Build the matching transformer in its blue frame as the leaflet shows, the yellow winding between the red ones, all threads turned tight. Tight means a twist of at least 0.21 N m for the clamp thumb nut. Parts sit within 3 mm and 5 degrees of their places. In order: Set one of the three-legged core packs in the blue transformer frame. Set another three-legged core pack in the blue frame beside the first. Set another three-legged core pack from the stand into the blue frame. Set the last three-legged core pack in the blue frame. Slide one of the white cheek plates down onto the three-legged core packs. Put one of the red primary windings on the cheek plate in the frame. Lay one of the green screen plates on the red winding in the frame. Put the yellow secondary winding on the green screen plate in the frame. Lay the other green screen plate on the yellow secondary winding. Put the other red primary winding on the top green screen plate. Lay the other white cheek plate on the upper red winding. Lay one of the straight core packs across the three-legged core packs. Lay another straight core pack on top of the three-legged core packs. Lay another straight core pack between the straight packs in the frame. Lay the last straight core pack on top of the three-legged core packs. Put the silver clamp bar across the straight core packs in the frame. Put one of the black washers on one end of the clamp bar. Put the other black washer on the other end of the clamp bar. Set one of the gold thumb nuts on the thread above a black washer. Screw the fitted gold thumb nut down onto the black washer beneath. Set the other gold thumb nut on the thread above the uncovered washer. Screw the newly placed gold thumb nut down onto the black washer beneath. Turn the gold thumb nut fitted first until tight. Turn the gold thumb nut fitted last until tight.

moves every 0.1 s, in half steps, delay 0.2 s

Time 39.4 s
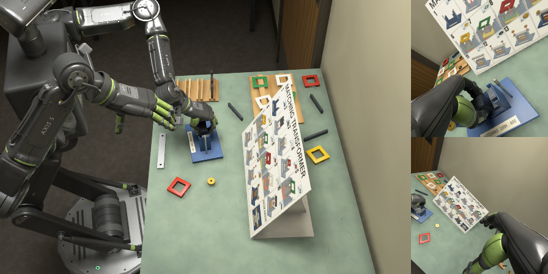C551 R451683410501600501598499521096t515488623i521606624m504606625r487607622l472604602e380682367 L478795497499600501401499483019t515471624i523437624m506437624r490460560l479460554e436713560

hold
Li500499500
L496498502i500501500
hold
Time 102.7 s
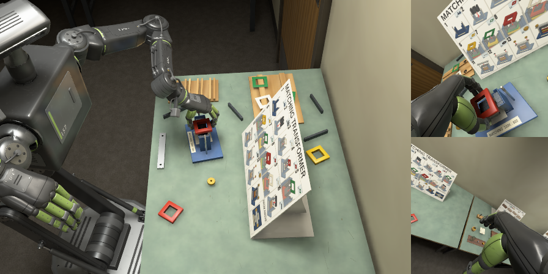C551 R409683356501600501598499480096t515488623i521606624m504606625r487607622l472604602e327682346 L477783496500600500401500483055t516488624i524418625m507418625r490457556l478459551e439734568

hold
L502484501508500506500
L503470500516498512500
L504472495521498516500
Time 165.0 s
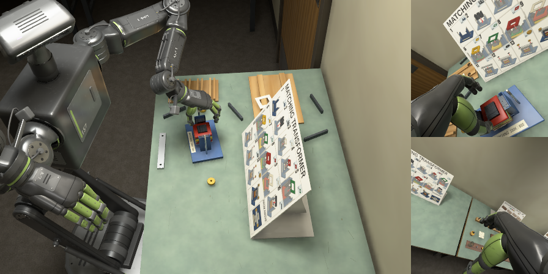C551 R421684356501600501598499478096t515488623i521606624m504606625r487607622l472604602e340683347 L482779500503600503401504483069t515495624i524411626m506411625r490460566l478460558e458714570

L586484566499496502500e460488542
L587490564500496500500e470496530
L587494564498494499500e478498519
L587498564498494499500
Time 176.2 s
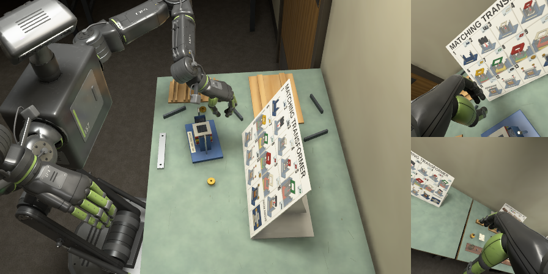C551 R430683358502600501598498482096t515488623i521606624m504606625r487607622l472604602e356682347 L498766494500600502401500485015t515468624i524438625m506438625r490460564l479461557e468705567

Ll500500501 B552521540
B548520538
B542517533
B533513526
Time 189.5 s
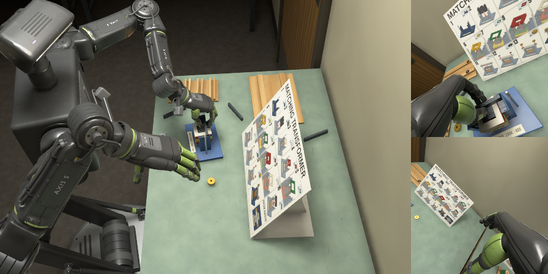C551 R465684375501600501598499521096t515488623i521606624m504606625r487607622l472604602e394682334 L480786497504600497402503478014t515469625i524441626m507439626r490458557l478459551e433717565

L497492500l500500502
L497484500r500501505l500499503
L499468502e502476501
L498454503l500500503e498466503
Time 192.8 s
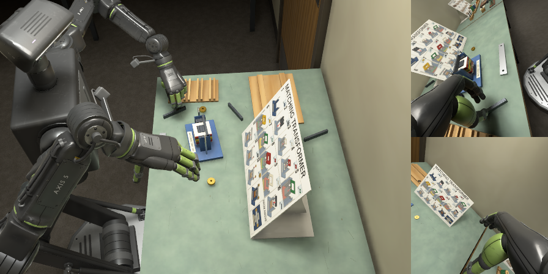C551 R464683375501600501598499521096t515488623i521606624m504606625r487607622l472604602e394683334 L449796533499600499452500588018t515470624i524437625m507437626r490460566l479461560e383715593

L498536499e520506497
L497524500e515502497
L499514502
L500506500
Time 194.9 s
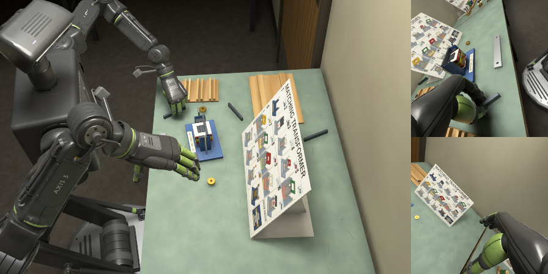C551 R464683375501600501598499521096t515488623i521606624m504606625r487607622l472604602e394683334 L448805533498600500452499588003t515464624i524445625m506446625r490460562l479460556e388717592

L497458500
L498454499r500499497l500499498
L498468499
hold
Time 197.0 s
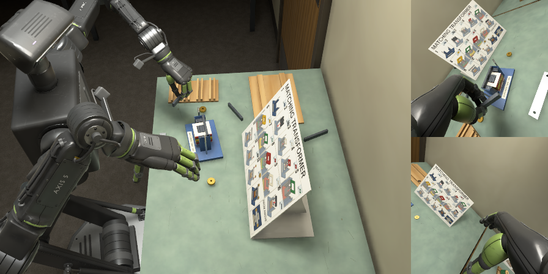C551 R464683375501600501598499521096t515488623i521606624m504606625r487607622l472604602e394683334 L460769516497600498411499546003t515464624i524445625m507446626r490458556l478458551e396703589

L532488452497466500500
L534498453497466500500
L532506452497466500500
L529518456498466499500
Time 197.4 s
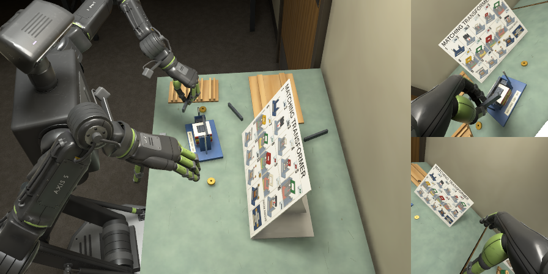C551 R464683375501600501598499521096t515488623i521606624m504606625r487607622l472604602e394683334 L468766506498600497403499523003t515464624i524445625m507446626r490458556l478458551e412701582

L525530461498466499500e570512448
L519544472497468500500e558522454
L512558481497472500500e545534464
L505550491498480499500
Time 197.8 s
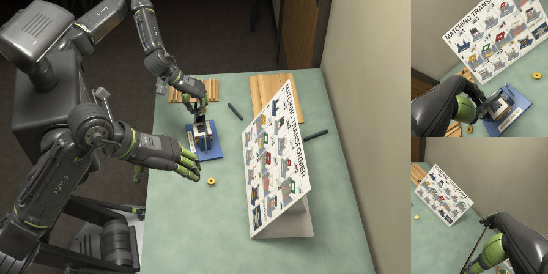C551 R465683375501600501598499521096t515488623i521606624m504606625r487607622l472604602e394683334 L474773497499600495400499499003t515464624i524445625m507446626r490458556l478458551e427704571

L500524497
hold
hold
hold
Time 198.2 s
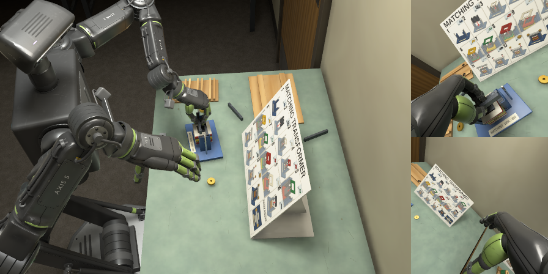C551 R465684375501600501598499521096t515488623i521606624m504606625r487607622l472604602e394682334 L475780496500600495401499490003t515464624i524445625m507446626r490458556l478458551e431708568

hold
L498508503501500496500t501489497m499507497r499499500
L496518502502500491500
L492522501
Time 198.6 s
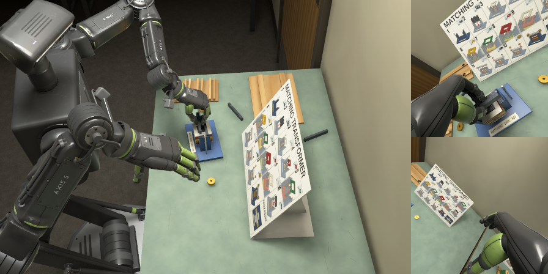C551 R464683375501600501598499521096t515488623i521606624m504606625r487607622l472604602e394683334 L475780496501600495401500490003t515464624i524445625m507446626r490458556l478458551e431709568

L493518500
L494510501
hold
hold
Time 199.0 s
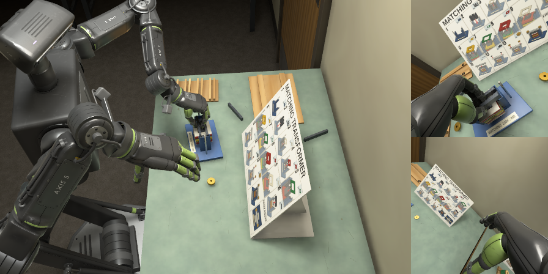C551 R465683375501600501598499521096t515488623i521606624m504606625r487607622l472604602e394683334 L474785496503600496401503490003t515464625i524445625m506446626r490457556l478458551e431712567

L497498500t501494498i499503499m500503498
Lt500499500i500501500m500501500
Lt500502500i500498500m500498500
L497496500t500504500i500496500m500496500
L497488500t500505499i500493499m500491499r500501502l500501501
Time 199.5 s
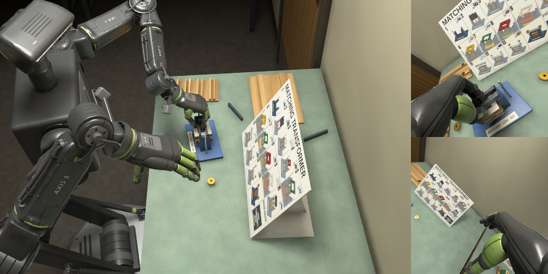C551 R464683375501600501598499521096t515488623i521606624m504606625r487607622l472604602e394683334 L474785496503600496401503490005t515465625i524445626m506446626r490457556l478458551e431712567

L496478502r500500504l501502505
L498462503t500501500i500497500m500496500r500501503l500501504
L502452507i500498501m500498500r500502506l501502504e493464502
L527464531502492501500l501501504
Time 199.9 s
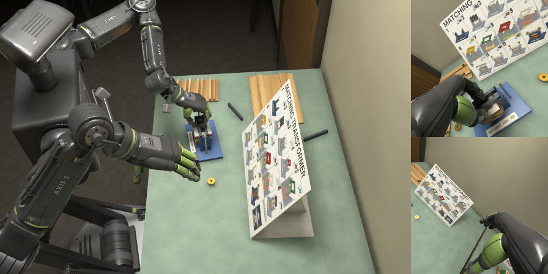C551 R465684375501600501598499521096t515488623i521606624m504606625r487607622l472604602e394683334 L473782496503600496401503490017t515470624i524438625m506437625r490458559l478460553e431710568

L553486559502484501500r500500503l501501504
L568502572502480501500r500500502l500499503
L568512575503476502500r500500502l500500502e493502510
L565520573503474502500e502504501
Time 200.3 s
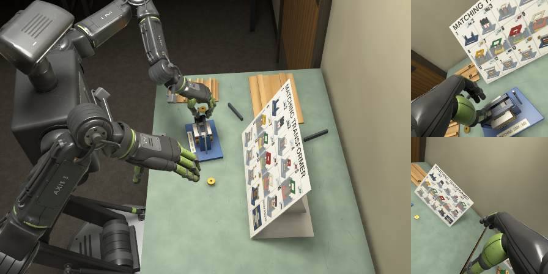C551 R464683375501600501598499521096t515488623i521606624m504606625r487607622l472604602e394683334 L481776504503600497402502483017t515469625i524437626m506436625r490459564l479461558e428707571

L565528570503474502500r500500502e508510493
L561540565503474502500r500500501
L556550561502476504500
L553552559502478501500
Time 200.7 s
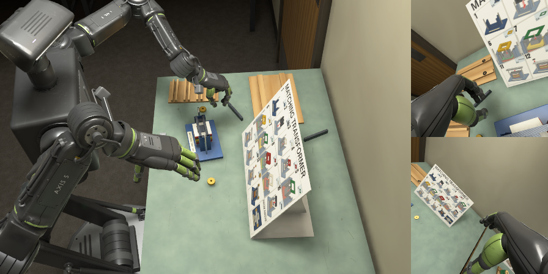C551 R465684375500600501598499521096t515488623i521606624m504606625r487607622l472604602e394683334 L496782519501600499406500465017t515469625i524437626m506436625r490460566l478461560e429709569

L545558553502482501500
L527540534500488500500
hold
L497498500501500498500
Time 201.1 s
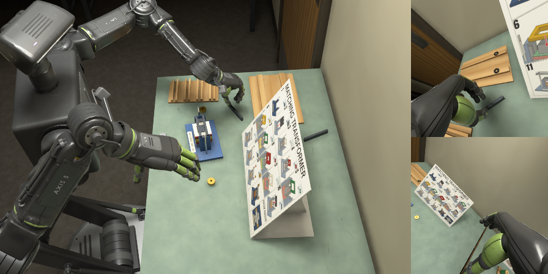C551 R465683375501600501598499521096t515488623i521606624m504606625r487607622l472604602e394683334 L507794531498600500413499451017t515469625i524437626m506436625r490460566l478461560e432716566

hold
L497502500
L499524502e507508490
L499544502
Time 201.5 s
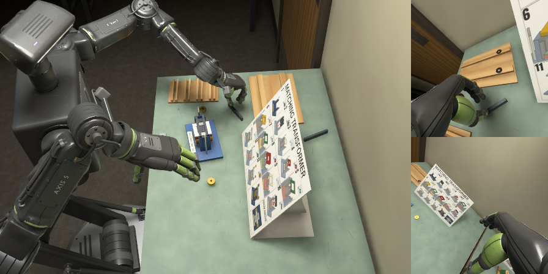C551 R464683375501600501598499521096t515488623i521606624m504606625r487607622l472604602e394683334 L507794531499600501413499450017t515469625i524437626m506436625r490460566l478461560e432717566

L500546500
L497538500
L497522500
L496514502
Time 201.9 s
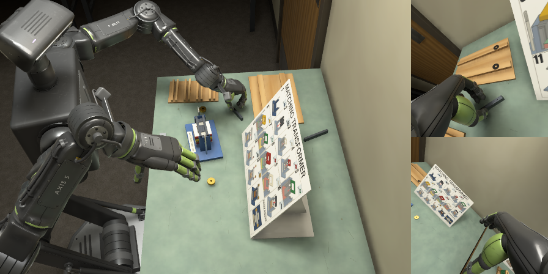C551 R465684375500600501598499521096t515488623i521606624m504606625r487607622l472604602e394683333 L507803531498600501413499450017t515469625i524437626m506436625r490460566l478461560e434721564

hold
L499500502
Lt500494500i500506500m500505500
hold
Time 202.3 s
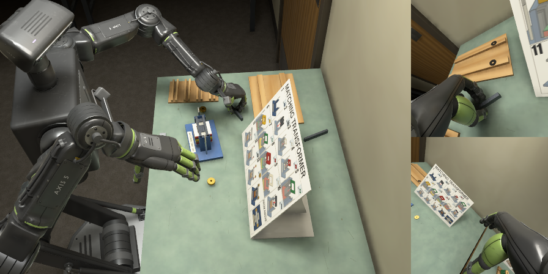C551 R464683375501600501598499521096t515488623i521606624m504606625r487607622l472604602e394683334 L507806531499600501413499451017t515469625i524437626m506436625r490460566l478461560e434722564

Lt500494500i499507500m500505500
Lt500494500i499507500m500506500
Lt500499500i500507500m500505500
Li500502499m500506500
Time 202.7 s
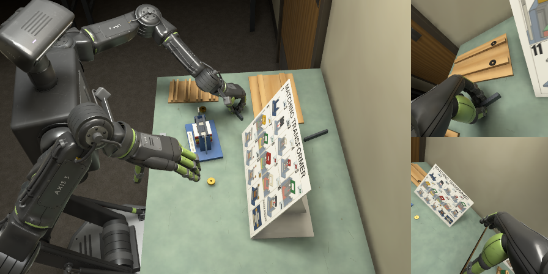C551 R465684375501600501598499521096t515488623i521606624m504606625r487607622l472604602e394683334 L507806531499600501413499451007t515464625i524443626m506442625r490460566l478461560e434722564

Lt500493498i499505498m500501499
Lt501487496i498505497m500502498r500500498l501499498
Lt502483495i499505498m500502498r500500497
L499494502i499504498l501499497
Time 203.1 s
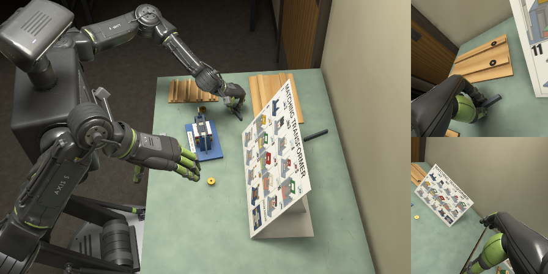C551 R465683375501600501598499521096t515488623i521606624m504606625r487607622l472604602e394683334 L507806531499600501413499451004t515466626i524448626m507445626r490460566l478461560e434722564

L497488500t503486495m499504498r500500497
L499478502i499503498r500500497l501500498
L499468502i499503498l500500498
L497456500t504486496i499503498r500500497l500500498
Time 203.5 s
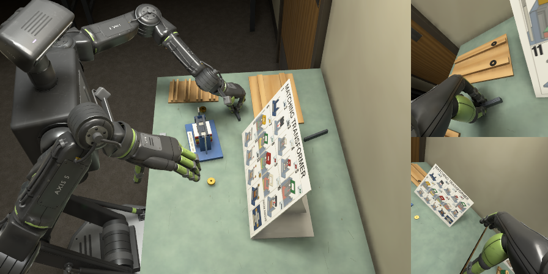C551 R465684375501600501598499521096t515488623i521606624m504606625r487607622l472604602e394683334 L507804531499600501413499451003t514464625i524448626m506444625r490459562l479460556e433721564

L497452500e498470506
L499466502r500499497l500499498
hold
hold
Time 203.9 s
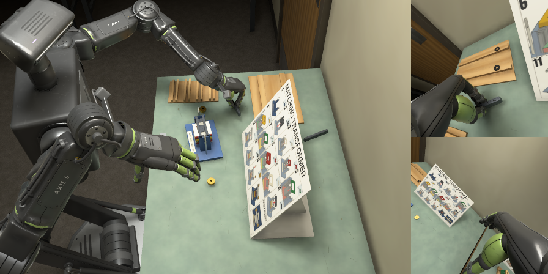C551 R464683375501600501598499521096t515488623i521606624m504606625r487607622l472604602e394683333 L507796531499600501413500450003t514465625i523448626m506444625r490460559l479460554e433716566

Li500503498r500499498l500499498
L497492500
L492458494500502500500
L485422486500504500500i499503498r500499499
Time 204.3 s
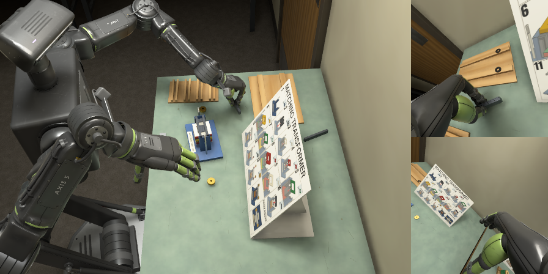C551 R465684375501600501598499521096t515488623i521606624m504606625r487607622l472604602e394683333 L507795531499600501413499451003t514465625i524448626m506444625r490458557l478459552e433716566

L477408480500508497500e487450513
L472410474500508497500
L466420466500508500500
L459430455499508502500
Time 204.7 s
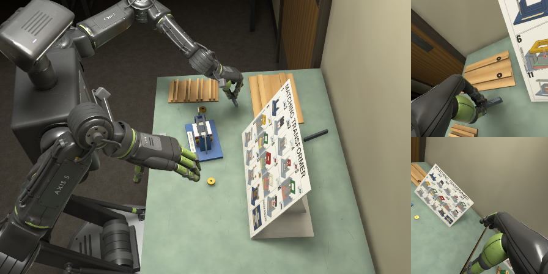C551 R464683375501600501598499521096t515488623i521606624m504606625r487607622l472604602e394683333 L504778527500600501411501454003t514465625i524448626m506444625r490457556l478458551e430707569

L449448445500508500500
L442464438498508499500e502476494
L436482433498508499500e511480483
L436496433500508500500t505485496i499503498
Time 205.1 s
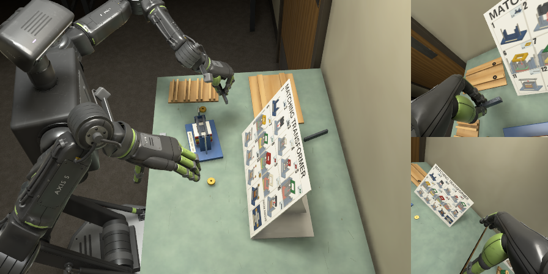C551 R465683375501600501598499521096t515488623i521606624m504606625r487607622l472604602e394683333 L494767515501600500408501460003t514465625i524448626m506444625r490457556l478458551e429701568

L438516432500510500500
L444532439498508499500
L455556453497506500500
L470568470499506502500e523538477
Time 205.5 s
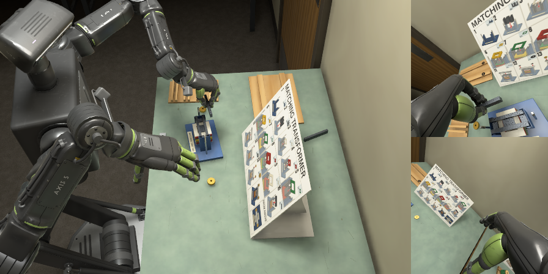C551 R464683375501600501598499521096t515488623i521606624m504606625r487607622l472604602e394682334 L481770501502600500406502465003t514464625i524448626m506444625r490457556l478458551e434702563

L484548485e515522484
Le505508494
hold
hold
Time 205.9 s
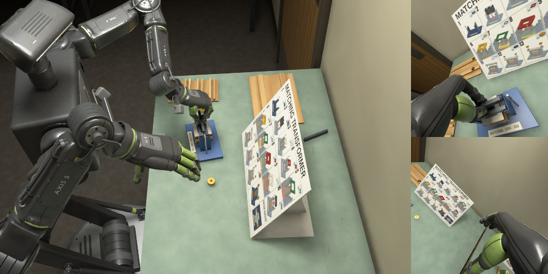C551 R465683375501600501598499520096t515488623i521606624m504606625r487607622l472604602e394682334 L477780496501600500405501468003t514464625i524448626m506444625r490457556l478458551e437707560

hold
hold
L498506503
L498514503
L498516503
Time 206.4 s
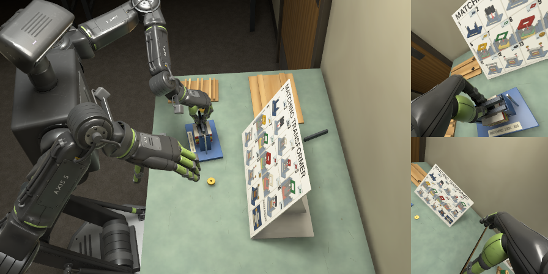C551 R464683375501600501598499521096t515488623i521606624m504606625r487607622l472604602e394682334 L477779496501600500405501468003t514464625i524448626m506444625r490457556l478458551e437708560

L499510502
L497504500
hold
hold
